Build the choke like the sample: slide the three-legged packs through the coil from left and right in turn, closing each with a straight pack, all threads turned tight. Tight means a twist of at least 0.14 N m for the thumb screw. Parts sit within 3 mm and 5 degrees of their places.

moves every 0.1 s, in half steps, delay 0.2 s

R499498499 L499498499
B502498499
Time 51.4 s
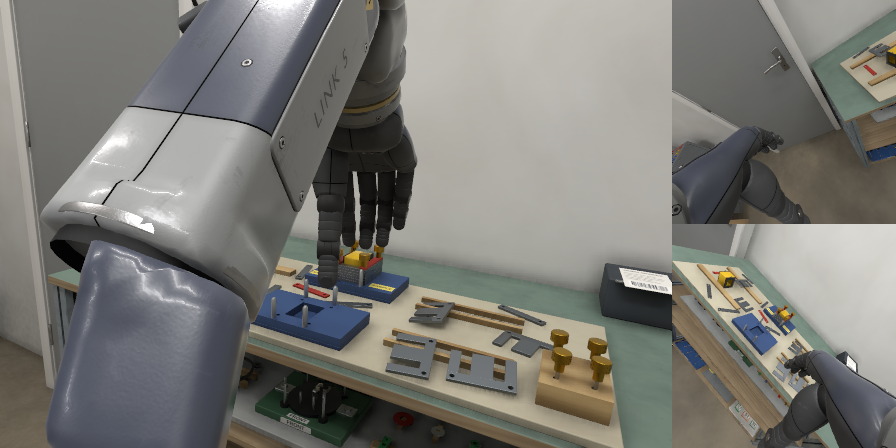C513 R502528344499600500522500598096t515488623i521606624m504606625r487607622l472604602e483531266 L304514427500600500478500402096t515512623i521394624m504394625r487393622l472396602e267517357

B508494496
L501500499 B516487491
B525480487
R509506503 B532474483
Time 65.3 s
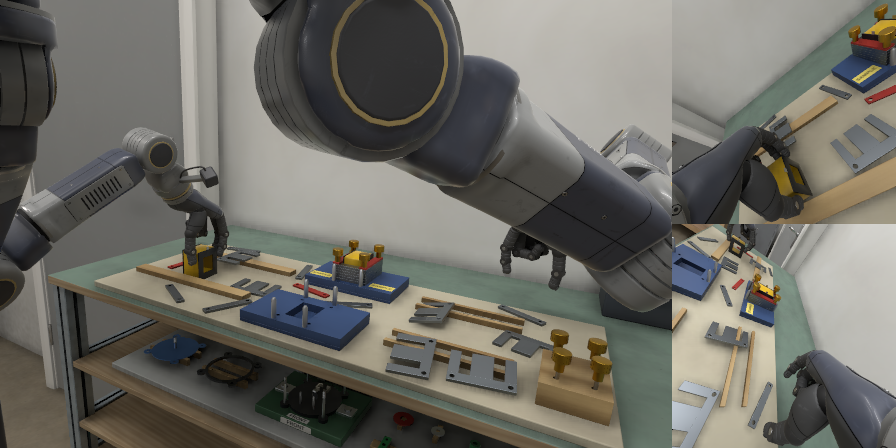C513 R583559425500600500442500581046t515505624i515589625m506544574r490540566l479539560e566522339 L436567459500600500458500409053t515492624i523423625m506424626r490460566l479461560e377557390

Lr500500497
Lt501477497i499513498m500512497r500500497l501499497
Lm500512497r500500497
L499496498r500500497l500500498
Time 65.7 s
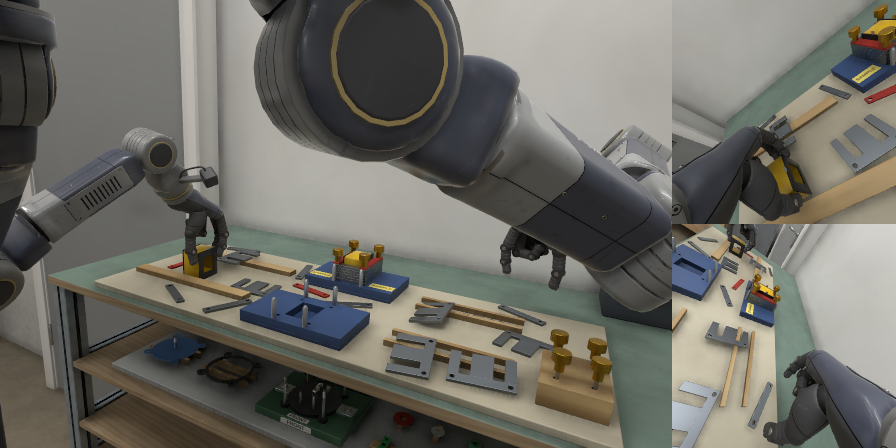C513 R583559425500600500442500581046t515505624i515589625m506544574r490540566l479539560e566522339 L436567459500600500458500409049t515488624i524424625m506424625r490460562l479461556e377557390

L499492498i499512498r500500497l500500498
L499486498
L498480496r499499498l500499498
L510472488
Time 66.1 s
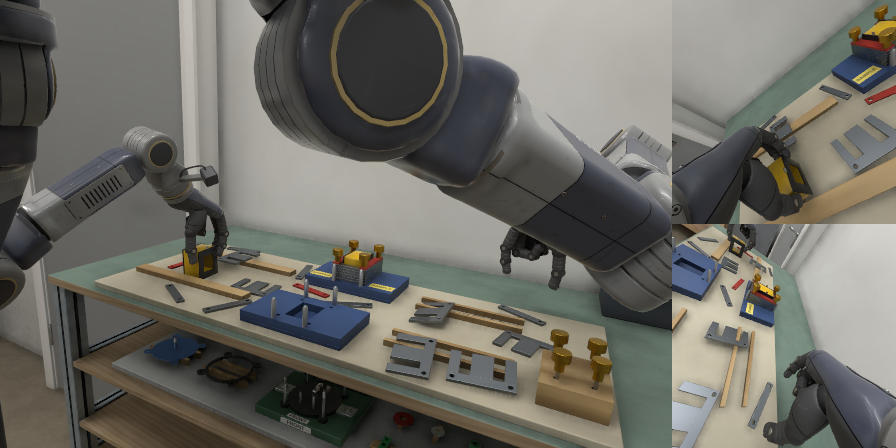C513 R583559425500600500442500581046t515505624i515589625m506544574r490540566l479539560e566522339 L436566459500600500458500409049t515489624i524425625m506425625r491460559l479460553e377557391

L525460475
L546450459500502500500r500499499l500499499
L564446446
L574448436500502500500e536472576
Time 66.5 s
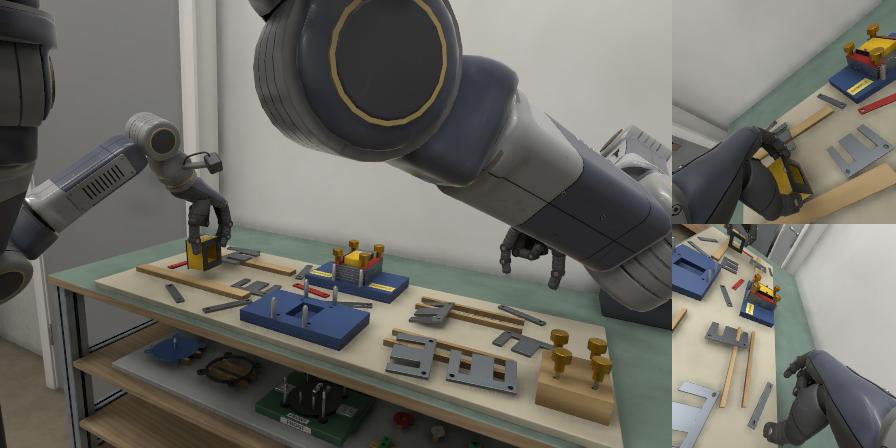C513 R583559425500600500442500581046t515505624i515589625m506544574r490540566l479539560e566522339 L440559456500600500458500409049t515489624i524425625m506425625r490459557l479459552e377555395

L580454428500502500500m500511497r500499499e552468581
L585462425e573470577
L588472424500504500500e589472566
L588482424e598474552
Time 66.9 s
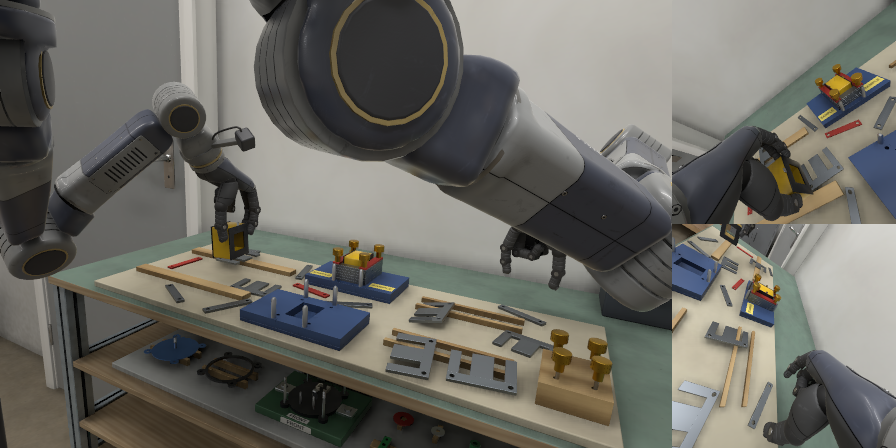C513 R583559425500600500442500581046t515505624i515589625m506544574r490540566l479539560e566522339 L458549441500600500457500410049t515489624i524425625m506425625r490458556l478458551e385549411

L589492421498504501500e600468547
L589506421e592460542
L587520424500502500500e586470522
L569534438e564494497
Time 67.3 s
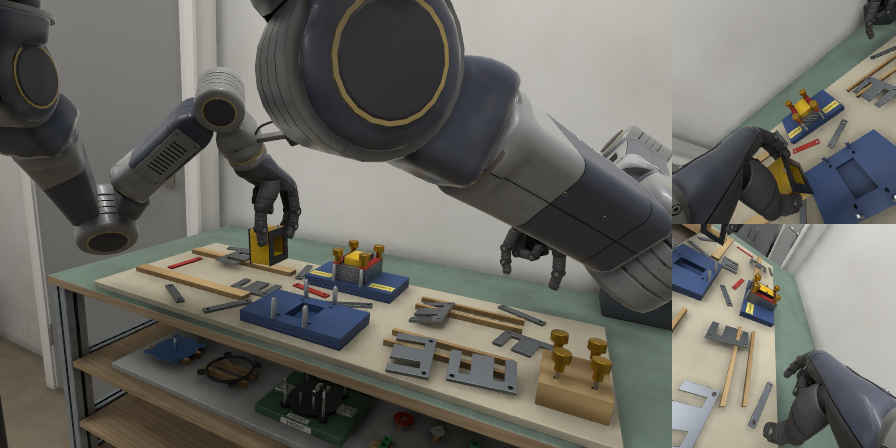C513 R583559425500600500442500581046t515505624i515589625m506544574r490540566l479539560e566522339 L478546424500600500455500411049t515489624i524425625m507425625r490458556l478458551e406543423

L548544454499502498500e535510486
L527542474t502476497r500499500
L509530491
L498514496
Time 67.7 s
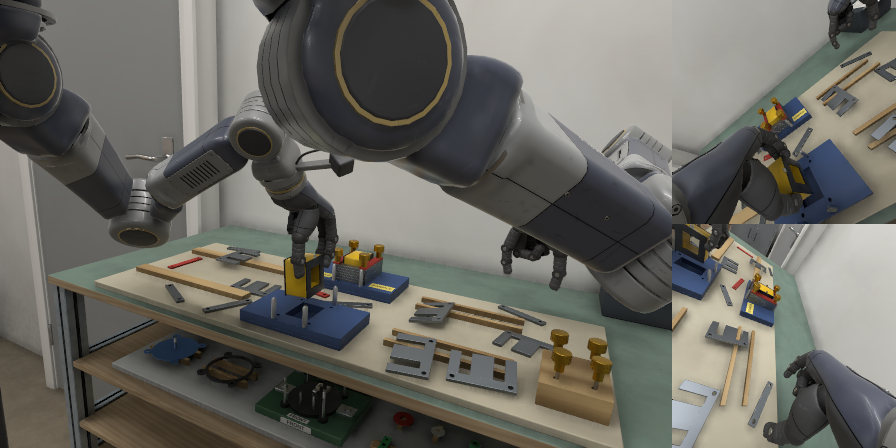C513 R583559425500600500442500581046t515505624i515589625m506544574r490540566l479539560e566522339 L492555412500600500454500411049t515489624i524425625m507425626r490458556l478458551e421540424

hold
L497498499
hold
hold
hold
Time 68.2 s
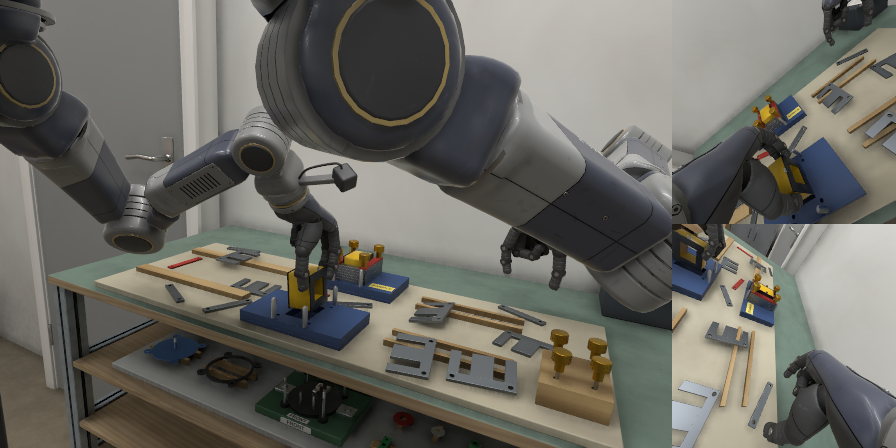C513 R583559425500600500442500581046t515505624i515589625m506544574r490540566l479539560e566522339 L493558412500600500454500411049t515489625i524425626m507425626r490457556l478458551e420542423

hold
L496496500
hold
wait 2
L497500499500502500500
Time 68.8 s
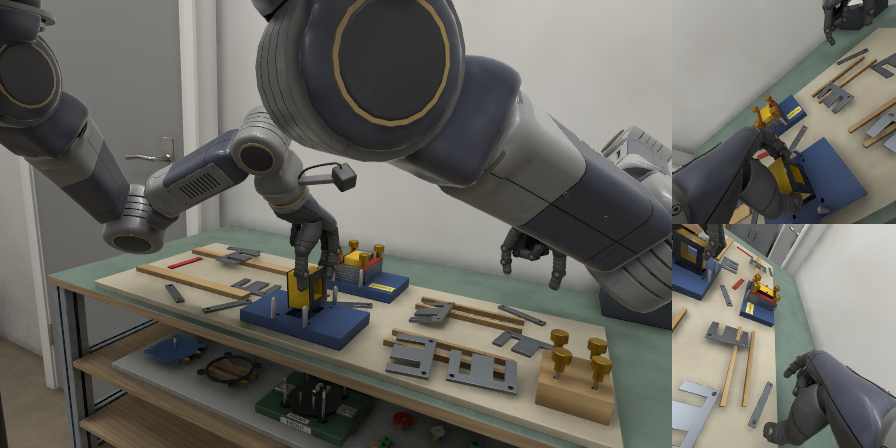C513 R583559425500600500442500581046t515505624i515589625m506544574r490540566l479539560e566522339 L493558412500600500454500411049t515489625i524425626m507425626r490457556l478458551e420542423

L496504497
L496506497500502500500
L497506499500502500500
L497506499
L497506499500502500500
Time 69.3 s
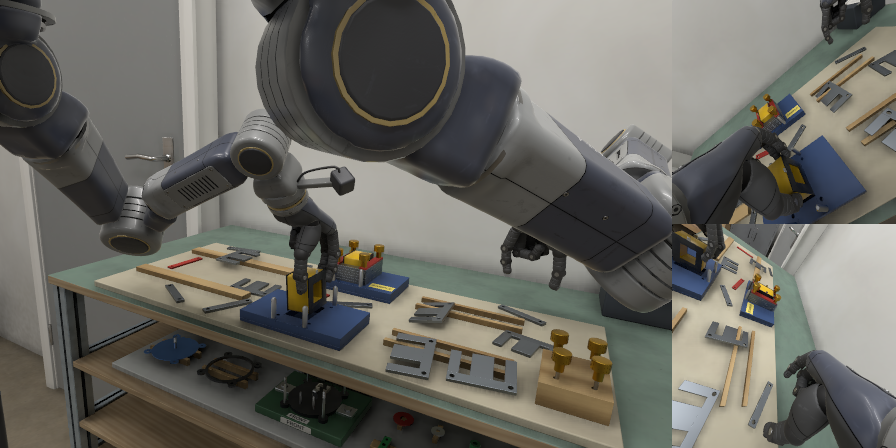C513 R583559425500600500442500581046t515505624i515589625m506544574r490540566l479539560e566522339 L493560412500600500452500412049t515489625i524425626m507425626r490457556l478458551e418543422

L497506499
L497506499
L497506499
L499510498
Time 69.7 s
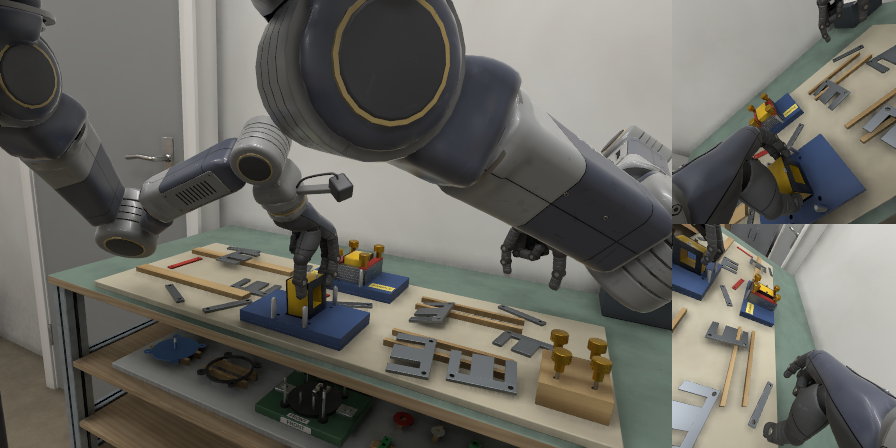C513 R583559425500600500442500581046t515505624i515589625m506544574r490540566l479539560e566522339 L493562412500600500451500413049t515489625i524425626m507425626r490457556l478458551e417544422

L499496498
Lt503476496
hold
hold
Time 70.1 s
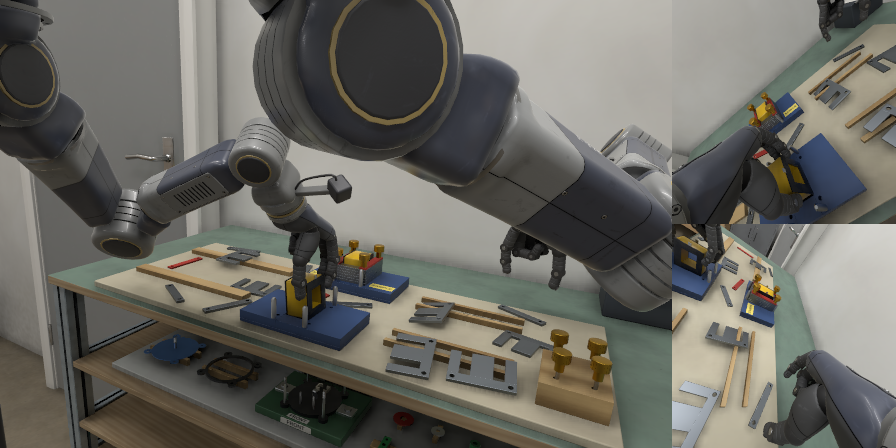C513 R583559425500600500442500581046t515505624i515589625m506544574r490540566l479539560e566522339 L492562412500600499451500413049t515489625i524425625m506425626r490457556l478458551e417544422

hold
hold
L497498499
L497502499
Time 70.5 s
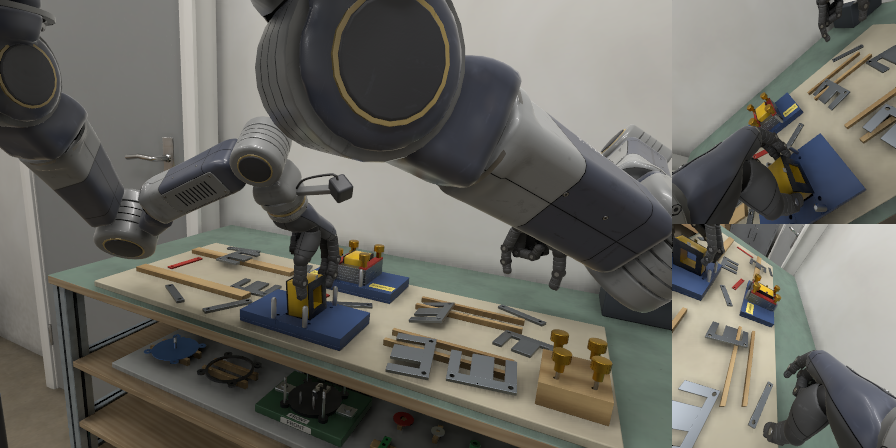C513 R583559425500600500442500581046t515505624i515589625m506544574r490540566l479539560e566522339 L493562412500600500451500413049t516489625i524425626m506425626r490457556l478458551e417544422

hold
L498502496
L499504498
L497502499501500502500
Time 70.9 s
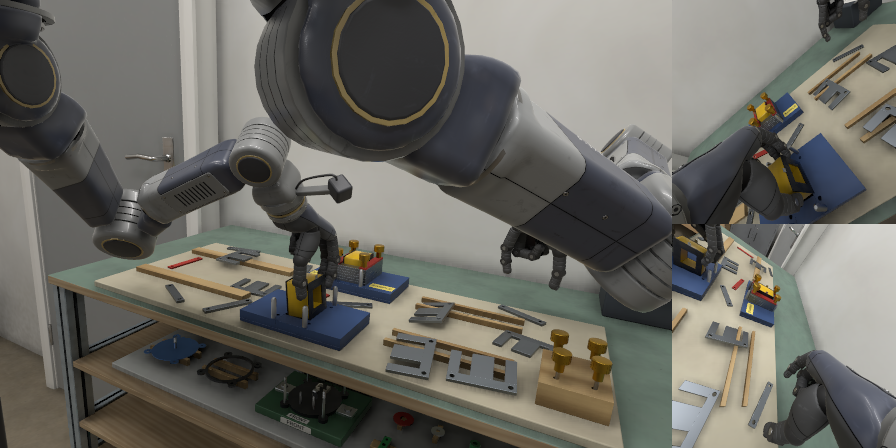C513 R583559425500600500442500581046t515505624i515589625m506544574r490540566l479539560e566522339 L493562412500600500451500413049t516489625i524425626m506425625r490457556l478458551e417544421

L497500499
L499500498
L501498497
L498496496
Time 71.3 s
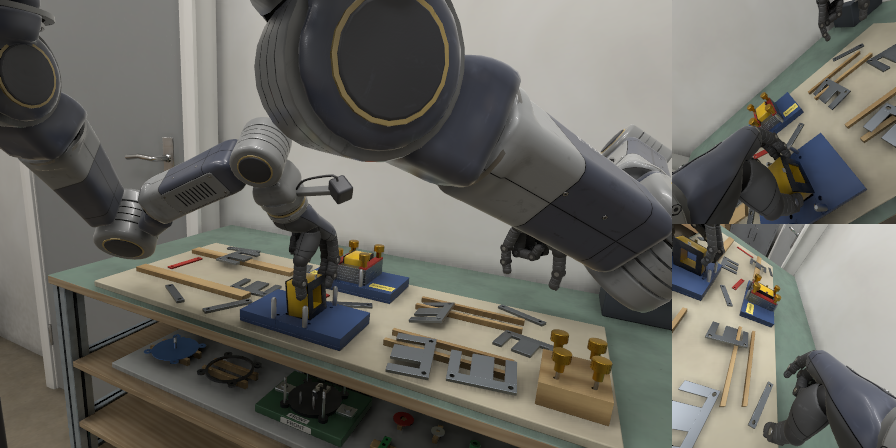C513 R583559425500600500442500581046t515505624i515589625m506544574r490540566l479539560e566522339 L493562412499600500451500413049t516489624i524425626m506425625r490457556l478458551e417544421

L496498497
L495496498
L494494501
L494498501
